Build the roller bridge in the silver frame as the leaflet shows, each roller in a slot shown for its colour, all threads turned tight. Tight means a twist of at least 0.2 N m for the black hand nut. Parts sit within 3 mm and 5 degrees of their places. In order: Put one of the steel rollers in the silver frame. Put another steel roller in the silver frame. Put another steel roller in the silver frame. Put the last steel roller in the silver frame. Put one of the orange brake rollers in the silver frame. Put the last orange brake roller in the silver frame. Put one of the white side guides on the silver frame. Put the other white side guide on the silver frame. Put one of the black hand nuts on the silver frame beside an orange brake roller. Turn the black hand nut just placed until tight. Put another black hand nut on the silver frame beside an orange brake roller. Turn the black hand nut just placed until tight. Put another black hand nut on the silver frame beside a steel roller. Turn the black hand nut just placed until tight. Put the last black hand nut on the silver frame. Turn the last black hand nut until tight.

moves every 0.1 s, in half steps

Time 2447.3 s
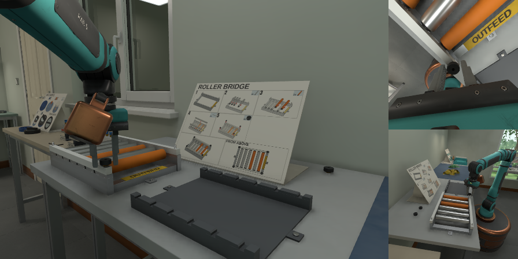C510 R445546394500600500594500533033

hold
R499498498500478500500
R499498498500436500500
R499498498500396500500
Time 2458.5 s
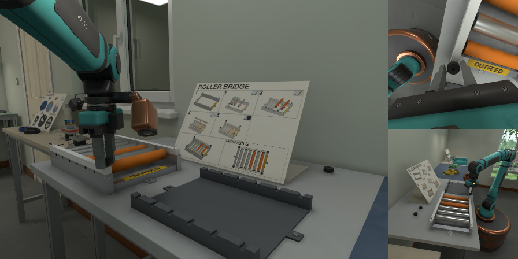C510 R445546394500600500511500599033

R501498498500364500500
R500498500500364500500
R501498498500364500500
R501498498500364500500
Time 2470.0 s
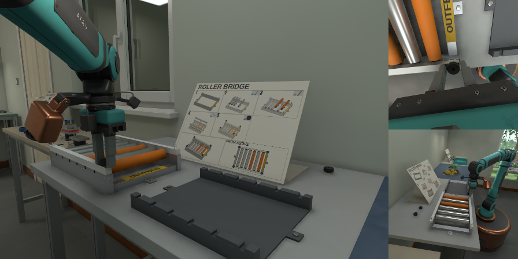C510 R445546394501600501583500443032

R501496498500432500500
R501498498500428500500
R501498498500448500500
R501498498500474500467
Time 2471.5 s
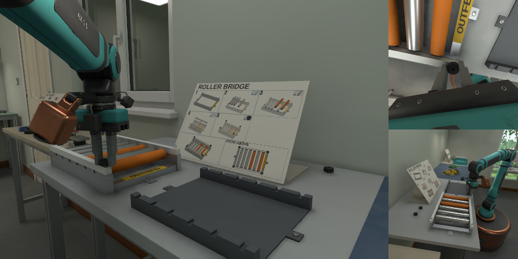C510 R445546394500600501595500470025

R501498498500518500500
hold
hold
hold
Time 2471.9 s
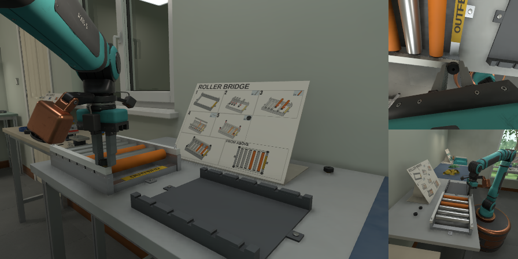C510 R445546394500600500593500463025

R501498498500508500500
R501498498500514500500
R501498498500520500500
R499498498500520500500
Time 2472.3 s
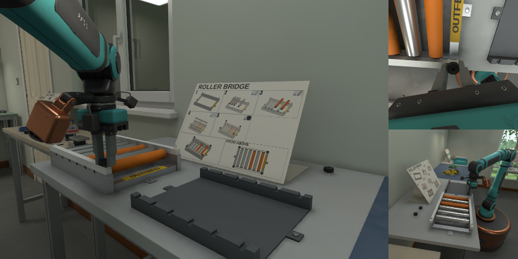C510 R445546394500600500590500456025

R499498498500516500500
hold
hold
R501498498
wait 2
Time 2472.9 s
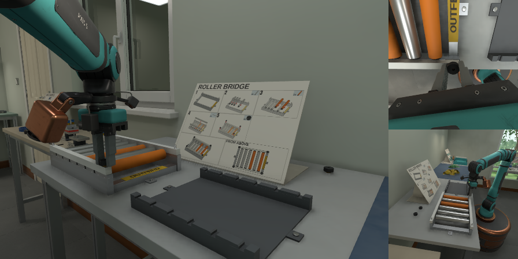C510 R445546394500600500587500451025

R501498498500508500500
R501498498500514500500
R501498498500520500500
R501498498500520500500
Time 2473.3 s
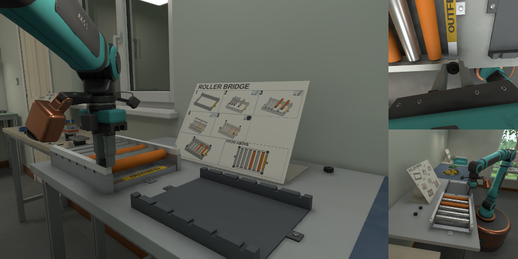C510 R445546394500600500583500445025

hold
hold
hold
hold
R499498498502502499510
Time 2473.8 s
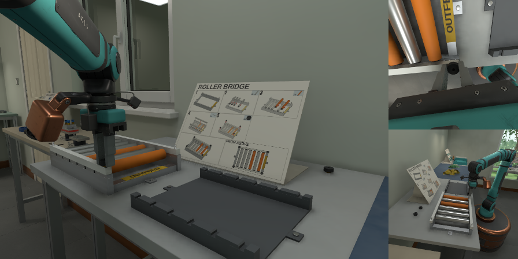C510 R445546394500600500581500441024

R499498498502502499508
hold
R501498498500500500500
R501498498500476500500
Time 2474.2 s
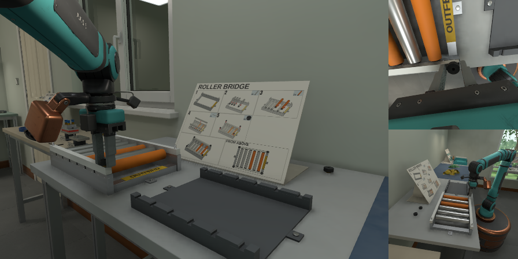C510 R445546394501600501581500441032

R501498498500432500500
R501498498500410500500
R501498498500430500500
R501498498500466500467
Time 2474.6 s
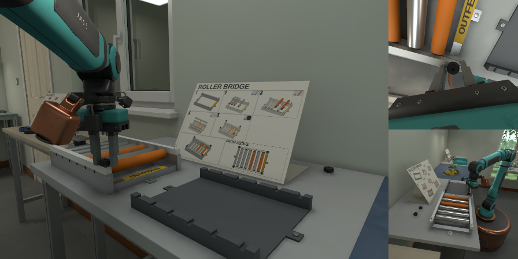C510 R445546394500600501598500480032

hold
hold
hold
hold
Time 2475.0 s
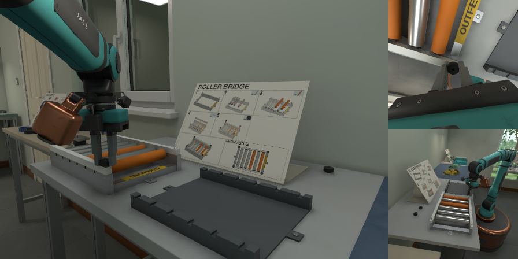C510 R445546394500600501598500482025

hold
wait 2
R501498498500544500500
R501498498500590500500
R501498498500626500500
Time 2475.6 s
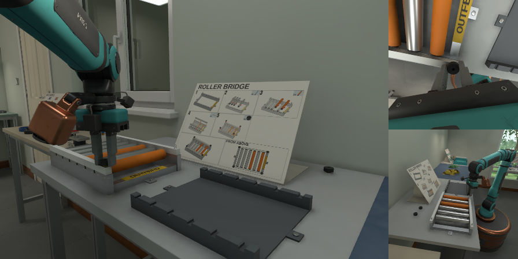C510 R445546394501600501592500462026

R501498498500468500500
hold
hold
hold
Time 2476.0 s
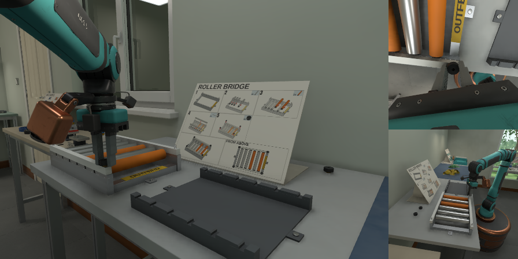C510 R445546394500600501595500470025

hold
R501498498500506500500
R501498498500516500500
R501498498500522500500
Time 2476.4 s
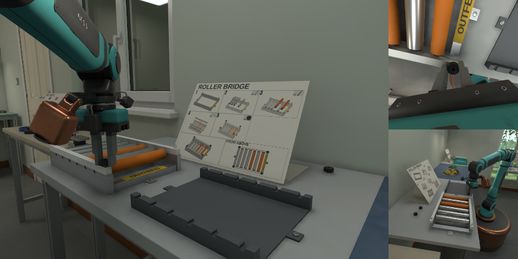C510 R445546394500600501596500472024

R501498498500524500500
R501498498500524500500
R501498498500524500500
hold
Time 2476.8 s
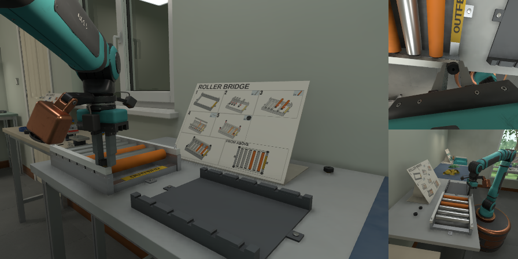C510 R445546394500600501591500459024

R501498498500510500500
hold
hold
hold
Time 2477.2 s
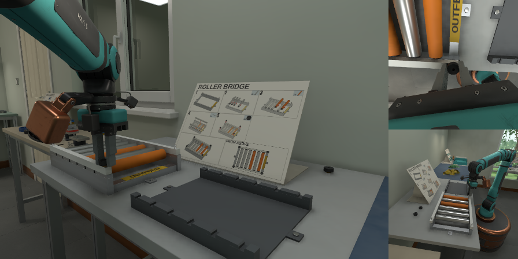C510 R445546394500600501590500456024

R501498498500508500500
R501498498500514500500
R501498498500520500500
R501498498500520500500
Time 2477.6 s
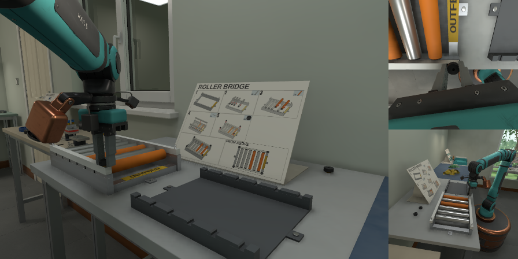C510 R445546394501600500586500449024

R499498496500516500500
hold
hold
hold
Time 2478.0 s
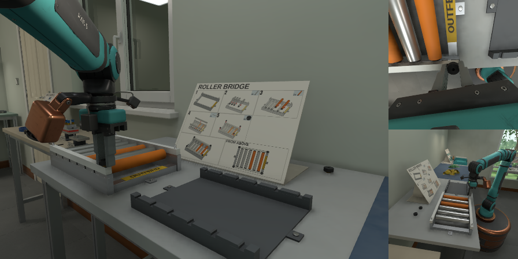C510 R445546394501600501584500445024

R501498498500508500500
R501498498500514500500
R501498498500520500500
R501498498500522500500
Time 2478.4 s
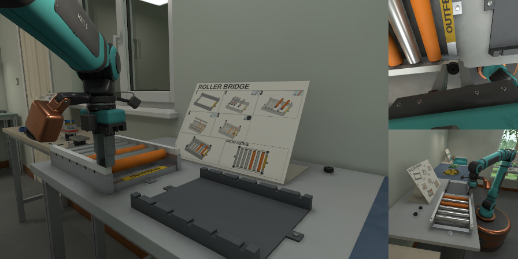C510 R445546394501600500580500439024

hold
hold
hold
hold
R501498498502502501510
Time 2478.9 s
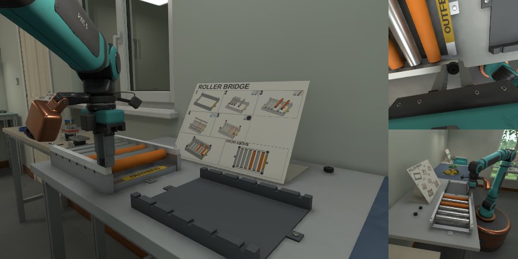C510 R445546394501600500577500436024

R501498498502502501508
hold
R499498498500502500500
hold
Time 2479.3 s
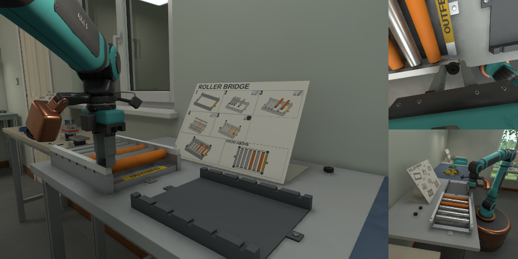C510 R445546394500600501576500435032

hold
hold
R501476496
R504456493500502500505
R514438481499506502500
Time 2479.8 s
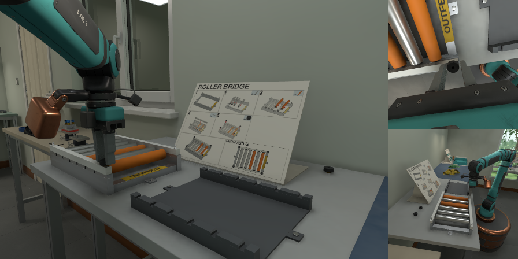C510 R446543394500600501576500435038

R528438464499514504500
R548446438498524508500
R566460417497534510500
R576468403497540512500
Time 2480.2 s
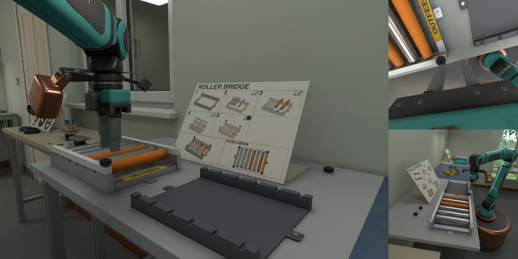C510 R452534385497600500567502426037

R582474398499544512500
R582472396497544512500
R584474397497544512500
R582474396497542512500
